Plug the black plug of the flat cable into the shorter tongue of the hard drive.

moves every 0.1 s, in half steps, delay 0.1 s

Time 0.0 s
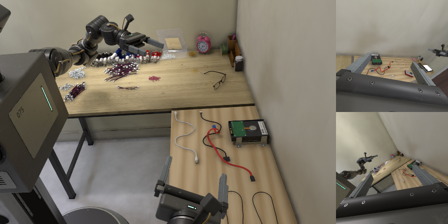C537 R506615351520507598593531479110e430631278 L478616501583516447449481416110e385644570

hold
L513506494500502500500
L534518483500504500500
L558530470500508500500
L577540457502512502496
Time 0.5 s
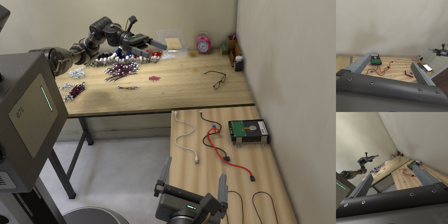C537 R506615351520507598593531479110e430631278 L482618499582516445448481417110e386644570

L588546449504512501500e584506482
L589546445506512503492e604528463
L586546437507512505500
L583546432509512507491
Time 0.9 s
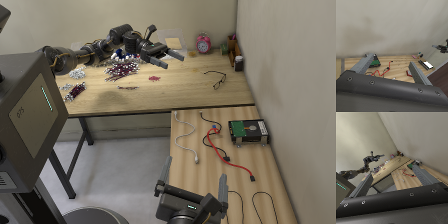C537 R506616351520507598593531479110e430631278 L499627489577519439441483421098e402645567

L580546426513512506500
L576544425515512508491
L574542423515510508500
L571542419518510510492
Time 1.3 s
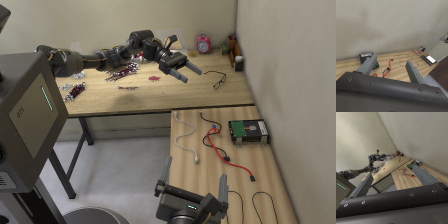C537 R506616351520507598593531479110e430631278 L515636475570528435436486425080e424650554

L571542415520510511500
L567540416520508511491
L565540414522508511500
L562540412524508511491
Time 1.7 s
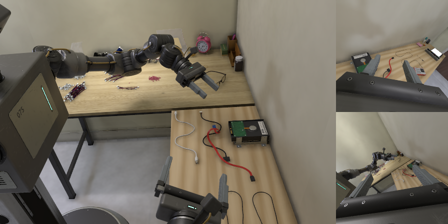C537 R506616351520507598593531479110e430631278 L529645459563541435432491428063e443648539

L562538410524508513500
L560538409524508513492
L558536409526508513500
L556536407528508514496
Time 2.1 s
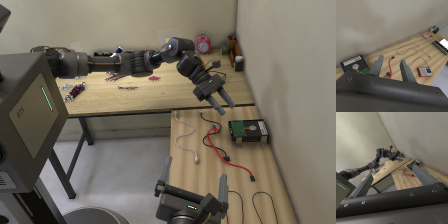C537 R506616351520507598593531479110e430631278 L542653441555557439428496431046e458641521

L553534406528508514500
L551534406528508514500
L541528421524506511500
L525516448517502508500
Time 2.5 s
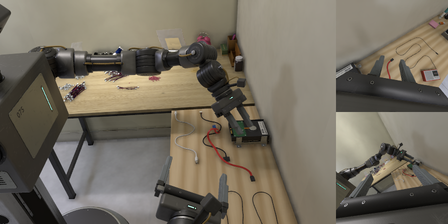C537 R506616351520507598593531479110e430631278 L553660423545572448424501435042e470625495

L516510468511502505500
L512512472509502505500
L510518470509502507500
L518500473506498499500
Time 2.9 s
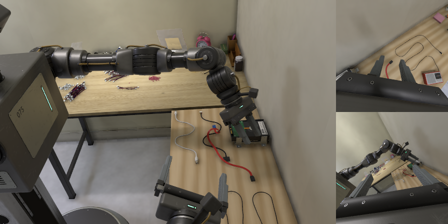C537 R506615352520507598593531479110e430631278 L556663416541578453422503437042e472614475

L525480476503496494500
Re502500500 L518488487503500495500e494480475
L503512494505504505500e488502457
L499530496508502511500e495512477
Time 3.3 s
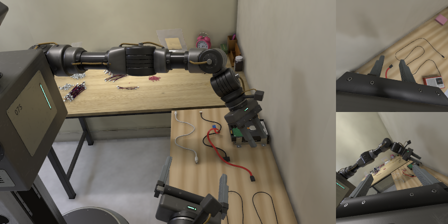C537 R506615351520507598593531479110e430630278 L559661412544578455423507436042e470605459

Re501498494 L505516489508502511500
L497508492510504513500
Le492508473
L495502505
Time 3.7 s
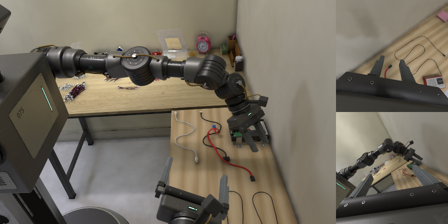C537 R506616351520507598593532479110e430631278 L560664410539581457422505438042e468607454

hold
L502502502
hold
hold
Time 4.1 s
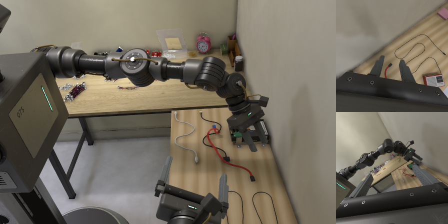C537 R506616351520507598593531479110e430631278 L560664410539582458422505438042e468608453

R498504500 L500504500
R500516500e500518500 L500518502e500518498
R500532500e500534500 L500534500e500534498
R500546500e500546500 L500548500e500546500
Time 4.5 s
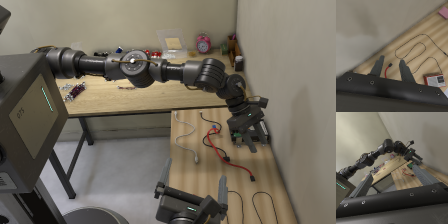C537 R506618351520507598593531479110e430632278 L560667411539582458422505438042e468609453

R500552500e498548500 L500552500e500548500
R500550500e498546500 L500548502e500546500
R500544502e500544500 L500544500e500544500
R500542502e500544500 L500540500e500542500
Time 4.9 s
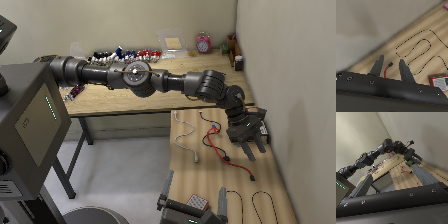C537 R506628351520507598593531479110e429642278 L560677410539582458422505438042e468618452

R498546500e500546500 L500546500e500546500
R500542500e500542500 L500540500e500542500
R500542500e500544500 L498544500e500544500
R500544500e500546500 L500544500e500546500
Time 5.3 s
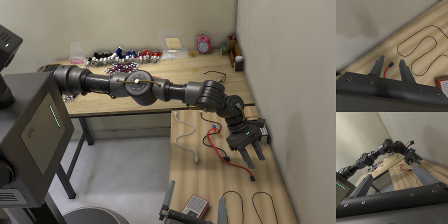C537 R506637351520507598593531479110e429650278 L560685410539582458422505438042e468627453

R498546500e500548500 L500546502e500546500
R500544500e500544500 L500544500e500544500
R500536502e502540500 L500536500e500540500
R500526502e502532500 L500526500e500532500
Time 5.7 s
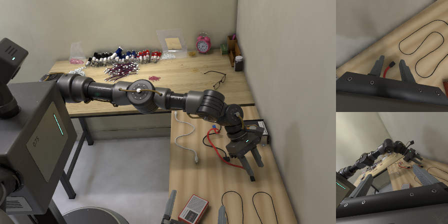C537 R506646351520507598593531479110e430659278 L560695410539582458422505438042e468636453

Re502516500
R498500500
hold
hold
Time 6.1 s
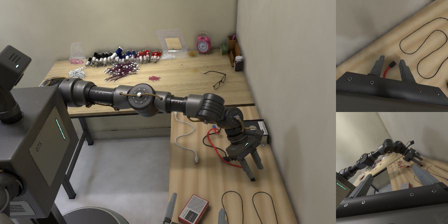C537 R506648351520507598593531479110e430663278 L560696410539582458422505438042e468640453

hold
hold
L498502500
L496506501500502500497e503498510
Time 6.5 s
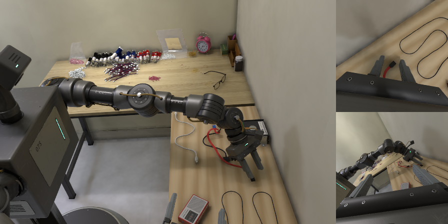C537 R506648351520507598593531479110e430664278 L560697410539582458422505438042e468640453

R500500500 L496510501e504496516
L498512500e505496520
L498512500500502500500e504500514
L496512499
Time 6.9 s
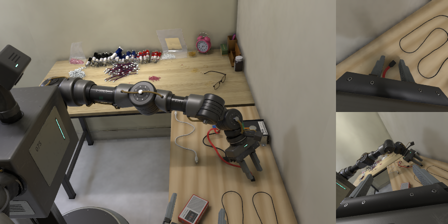C537 R506648351520507598593531479110e430663278 L559699410539582457421505439039e468640455

L496510499500502500500
L498512498
L498512500
L498512500
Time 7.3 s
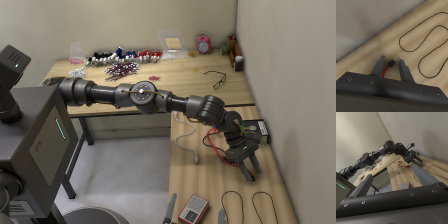C537 R506648351520507598593531479110e430663278 L559701410538582457421505439039e469640456

L500510502
L500510500500502500500
L500510500
L500508500
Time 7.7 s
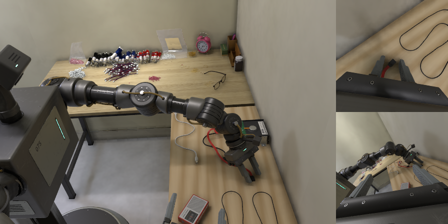C537 R506648351520507598593531479110e430663278 L559703410538582457420505440039e469642456

L500508500
L500500500
hold
hold
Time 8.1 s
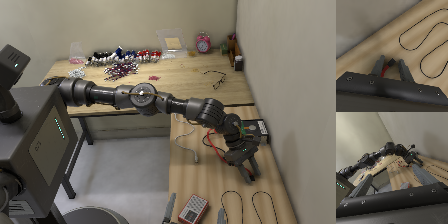C537 R506648351520507598593531479110e430663278 L558704410538582456420505440039e469643456

hold
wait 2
L500500502500500500461
hold
hold
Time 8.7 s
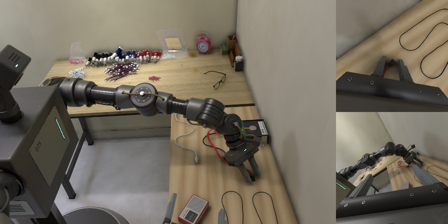C537 R506648351520507598593531479110e430663278 L559704410538582457420505440026e469642456

hold
hold
hold
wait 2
L495476509500492500500
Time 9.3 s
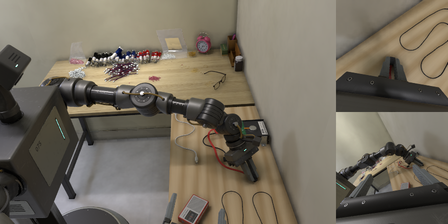C537 R506648351520507598593531479110e430663278 L559704410538582457420505440013e469642456

L487454522500486500500
L472448542500480500500
L456462561498478502500
L448472574498476502500e504488645
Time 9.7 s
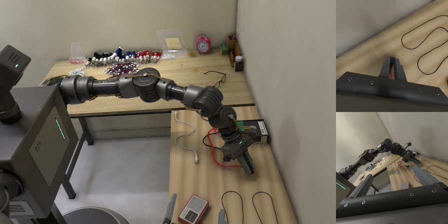C537 R506648351520507598593531479110e430663278 L555696415543582461427506432013e471635470

L441482585498474502500
L434490590498470502500
L432494594498468502500
L441498595498468502500
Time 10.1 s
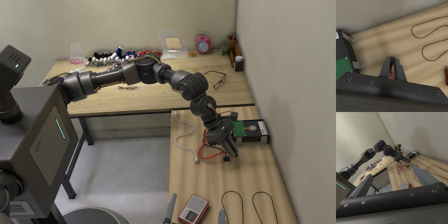C537 R506648351520507598593531479110e430663278 L543692432549581469442504419013e470634498

L457502593498464502500
L472506589497462505500e480488557
L487508583497460505500
L497508579499460504500
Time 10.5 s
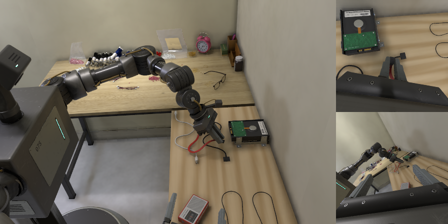C537 R506648351520507598593531479110e430663278 L535692451555581480463502407013e466633515

L502510574498460502500
L507508564500464502500
L511508553500468500500
L519506536500474500500
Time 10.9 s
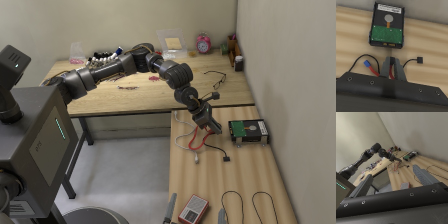C537 R506648351520507598593531479110e430663278 L536693465557582494488501401013e464633520

L527508520500480500500
L525506509500488502500
L514504502500494500500
hold
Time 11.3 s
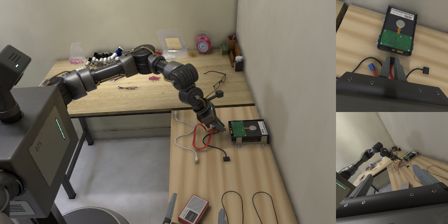C537 R506648351520507598593531479110e430663278 L541695468557582501500501400013e465633517

hold
hold
hold
L504498499
L506498501500502500500
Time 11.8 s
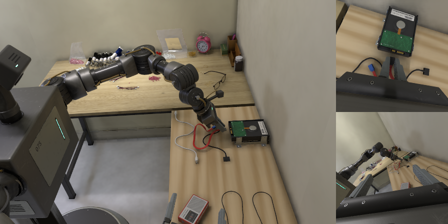C537 R506648351520507598593531479110e430663278 L541695468557582501501500400013e465633516

L508498501
L510500501498504500500
L510500501
L510500503
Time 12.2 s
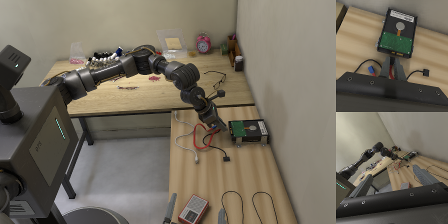C537 R506648351520507598593531479110e430663278 L542695469557582500499500400013e465633516

L508500501
L508500499
L508500499
L508498499
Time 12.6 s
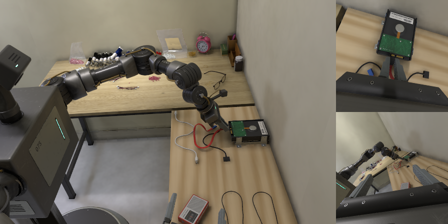C537 R506648351520507598593531479110e430663278 L544695469557582499499500400013e466633516

L510498501
L512498500
L516498500
L518498499
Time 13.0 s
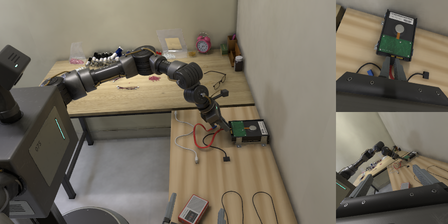C537 R506648351520507598593531479110e430663278 L545695469556583499499500400013e466633515

L520500499
L520500501499500496500
L520500501
L520500501
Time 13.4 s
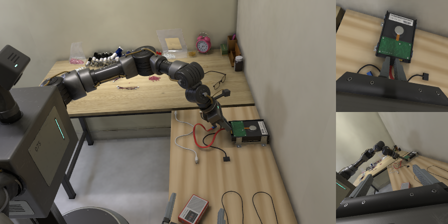C537 R506648351520507598593531479110e430663278 L546695469556583499498500400013e466633513

hold
hold
hold
L510500501
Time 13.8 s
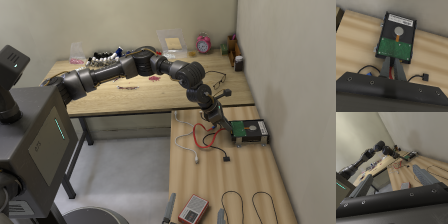C537 R505648351520507598593531479110e430663278 L547695469555583499498500400013e467633513

L506500501
L502500500
L498500500
hold
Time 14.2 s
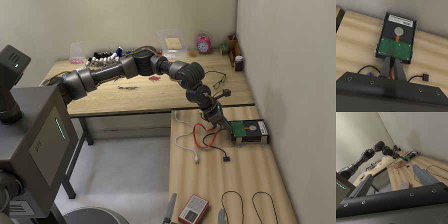C537 R506648351520507598593531479110e430663278 L547695469557582499498500400013e466633514

hold
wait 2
L496500501
hold
hold
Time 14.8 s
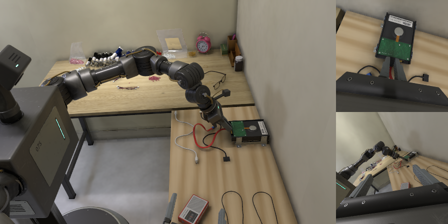C537 R506648351520507598593531479110e430663278 L547695469558582499499500400013e466634514

hold
L498500500
L498500500500500502519
hold
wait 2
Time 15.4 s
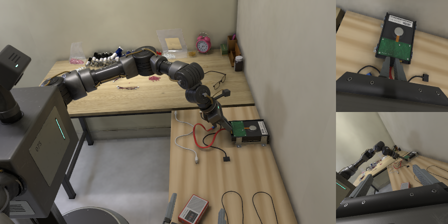C537 R506648351520507598593531479110e430663278 L547695469557582499499500400017e466634514

hold
hold
L500496500500500500533
L496478501
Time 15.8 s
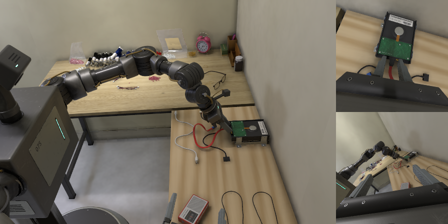C537 R506648351520507598593531479110e430663278 L547695469557582499499500400039e466633514

L488456500500500500540
L474430500500500500537e489452510
L462414499500500500535e482426513
L456410502e474408514
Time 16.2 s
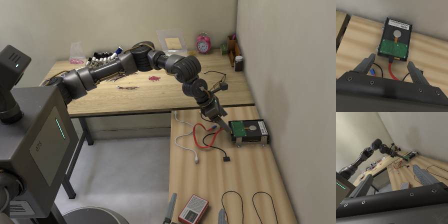C537 R506648351520507598593531479110e430663278 L543685469557582499499500400096e465629515

L452418503e471412512
L458434504e471424510
L468450502e475440506
L480470501e484462500
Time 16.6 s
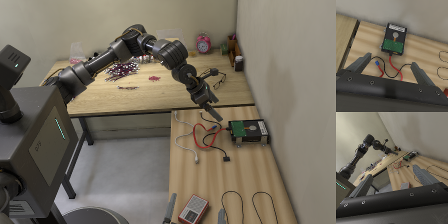C537 R506648351520507598593531479110e430663278 L535670469558582499499500400110e460612518

hold
hold
hold
hold
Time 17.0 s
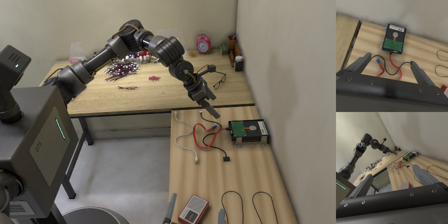C537 R506648351520507598593531479110e430663278 L533667469557582499499500400110e458607518

hold
hold
hold
hold
